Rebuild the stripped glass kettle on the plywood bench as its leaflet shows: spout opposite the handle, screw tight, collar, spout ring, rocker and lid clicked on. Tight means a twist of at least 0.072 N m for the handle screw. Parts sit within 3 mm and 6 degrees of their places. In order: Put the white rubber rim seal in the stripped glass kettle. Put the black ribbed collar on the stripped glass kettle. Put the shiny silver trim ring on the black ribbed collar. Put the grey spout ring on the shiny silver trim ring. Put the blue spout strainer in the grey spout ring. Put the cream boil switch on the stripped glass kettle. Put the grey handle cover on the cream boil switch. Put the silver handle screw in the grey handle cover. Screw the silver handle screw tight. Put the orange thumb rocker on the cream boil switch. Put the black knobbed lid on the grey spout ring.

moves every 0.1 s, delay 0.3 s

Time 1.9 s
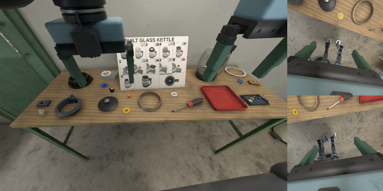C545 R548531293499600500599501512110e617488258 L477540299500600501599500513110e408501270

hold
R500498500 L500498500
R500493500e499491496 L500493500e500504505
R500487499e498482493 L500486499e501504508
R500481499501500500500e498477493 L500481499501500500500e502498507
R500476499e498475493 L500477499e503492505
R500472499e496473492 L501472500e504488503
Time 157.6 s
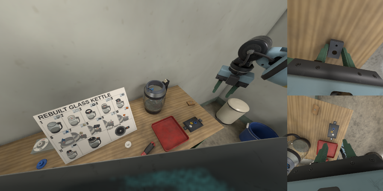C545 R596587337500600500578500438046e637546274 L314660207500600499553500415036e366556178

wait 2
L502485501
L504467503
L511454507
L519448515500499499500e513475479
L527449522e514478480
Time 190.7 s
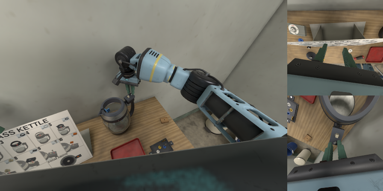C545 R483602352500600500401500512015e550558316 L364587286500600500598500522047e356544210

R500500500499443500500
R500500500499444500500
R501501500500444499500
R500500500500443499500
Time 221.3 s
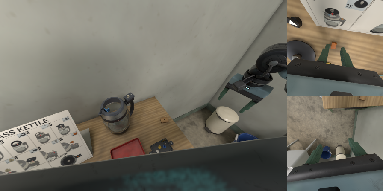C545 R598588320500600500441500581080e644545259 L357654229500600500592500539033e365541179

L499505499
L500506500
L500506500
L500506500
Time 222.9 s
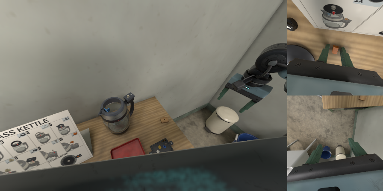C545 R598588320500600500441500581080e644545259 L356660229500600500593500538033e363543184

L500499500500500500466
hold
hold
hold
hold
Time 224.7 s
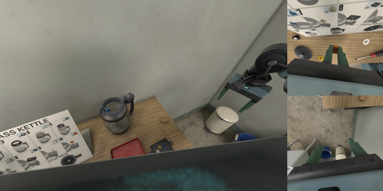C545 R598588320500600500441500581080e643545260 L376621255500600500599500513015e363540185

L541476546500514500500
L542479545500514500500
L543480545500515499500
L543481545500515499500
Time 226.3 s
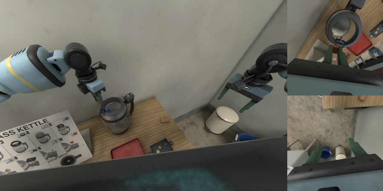C545 R598588320500600500441500581080e644545259 L452589330499600499577499437015e391546287

L544505531501505500500e550499519
L534511523e540503512
L519517513
L506518505
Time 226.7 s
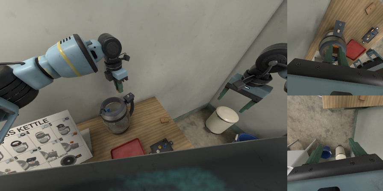C545 R598588320500600500441500581080e644545259 L471587345500600499571499429015e409544297

L499514501
hold
L500500501
hold
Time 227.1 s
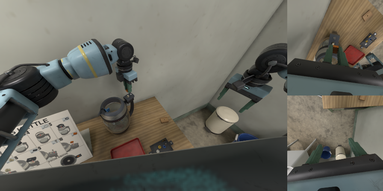C545 R598588320500600500441500581080e644545259 L478594350500600499570500428015e421547300

hold
L498502500
L497504500
L496505501
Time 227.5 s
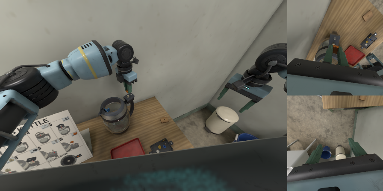C545 R598588320500600500441500581080e643545259 L478594350500600500570500428015e421547300

L497505501
L498505500
L499506500
L500506500
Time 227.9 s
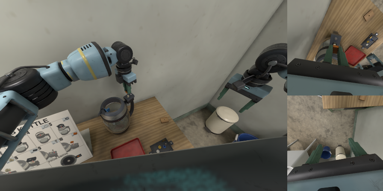C545 R598588320500600500441500581080e644545259 L477596350500600500570500428015e420548300

L500506500
L500505500
L500506500
L500506500
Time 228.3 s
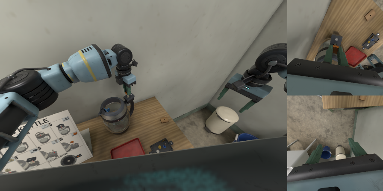C545 R598588320500600500441500581080e644545259 L477598350500600500570500428015e419549300

L500506500
L500506500
L500506500
L500505500
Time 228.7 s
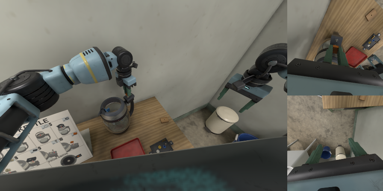C545 R598588320500600500441500581080e644545259 L477601350500600500570500428015e419550300

L500504500
L500500500
hold
hold
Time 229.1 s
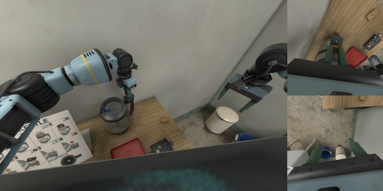C545 R598588320500600500441500581080e644545260 L477603350500600500570500428015e419552300

hold
hold
hold
hold
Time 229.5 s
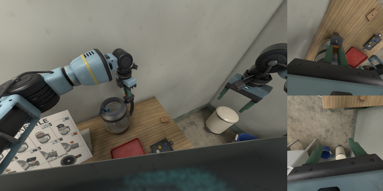C545 R598588320500600500441500581080e644545259 L477603350500600500570500428015e419552300

L501501500500499500500
hold
L500502500
L500502499500500499500
hold
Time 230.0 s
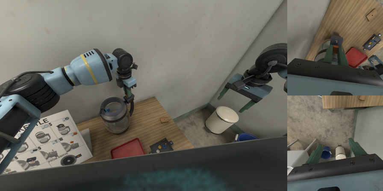C545 R598588320500600500441500581080e644545259 L477603350500600500570500429015e420552300

L501501499
L502501500
hold
L501501501
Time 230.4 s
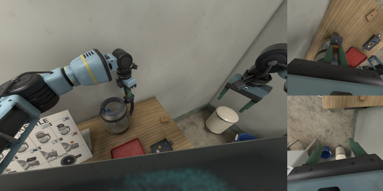C545 R598588320500600500441500581080e644545259 L477603350500600500571500429015e419552300

L500501502
L499501502
L499501500
L498501499
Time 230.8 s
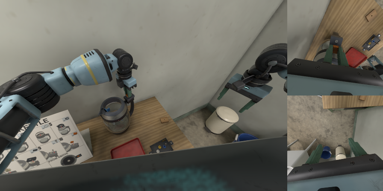C545 R598588320500600500441500581080e644545259 L477603350500600500571499429015e420552300

L499501499
L500501499
L502500499
L502500500
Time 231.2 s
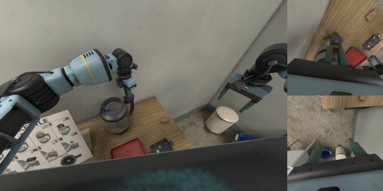C545 R598588320500600500441500581080e644545259 L477603350501600500570499429015e419552300

L502501501
L501502502
hold
L500501501
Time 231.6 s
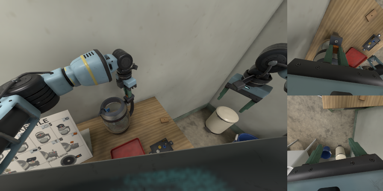C545 R598588320500600500441500581080e644545259 L477603350500600500570500429015e419552300

L499500500
hold
hold
hold
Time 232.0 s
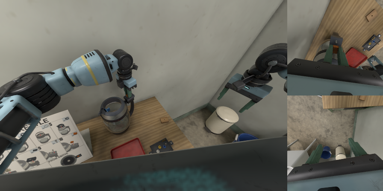C545 R598588320500600500441500581080e644545259 L477603350500600500570499429015e419552300

hold
L500501500
hold
L500503500
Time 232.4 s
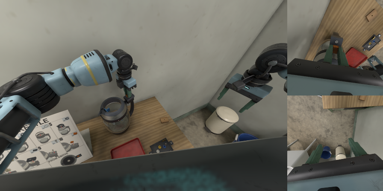C545 R598588320500600500441500581080e644545259 L477603350500600500570499429015e419552300

L500505500
L500506500
L500507500
L500508500
L500510500
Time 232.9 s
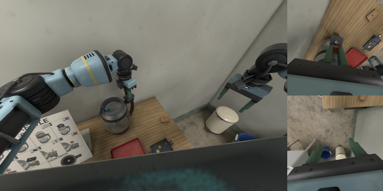C545 R598588320500600500441500581080e644545260 L477604350501600500570500429015e419553300

L499511499
R500500501 L500500501500500500500
L499500500
L500501501500500500500
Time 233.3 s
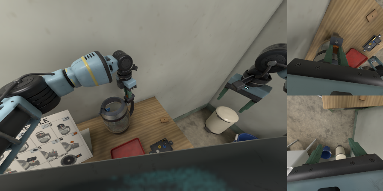C545 R598588320500600500441500581080e643545260 L477605351501600500570500429015e419553300

R500499500
hold
hold
L500501500
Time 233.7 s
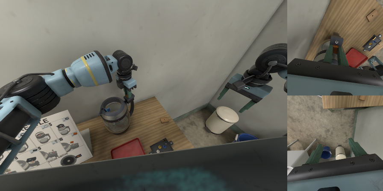C545 R598588320500600500441500581080e644545259 L477604350500600500571500429015e419553299

L500500499500501500500
L500499500
hold
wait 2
L501500500500500500512
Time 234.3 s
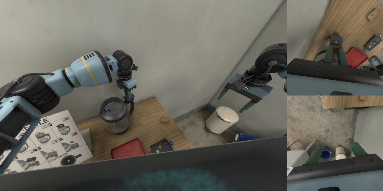C545 R598588320500600500441500581080e644545259 L477604350500600500570500429015e419553299

hold
hold
hold
L499493499
L497479499
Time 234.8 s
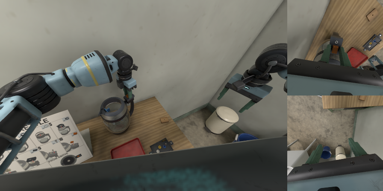C545 R598588320500600500441500581080e644545259 L477604350500600500570500429027e419553300

L489470493500498500519
L475471482500496500500
L462478472500493500500
L454486466500491500500e448494478
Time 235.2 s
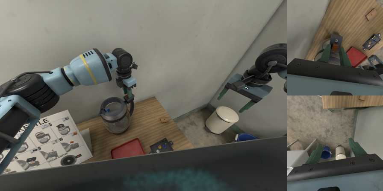C545 R598588320500600500441500581080e644545259 L477600350500600500570500428027e419551299

L451494461499489500500e446497472
L450498459499488500500
L450502458499487501500
L451504457499486501500
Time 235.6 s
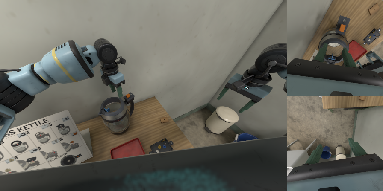C545 R598588320500600500441500581080e644545259 L460590337500600501578500437046e396547290

L452506457499485500500
L453507457499485500500
L453508456499484500500
L454509455499483500500e465497439
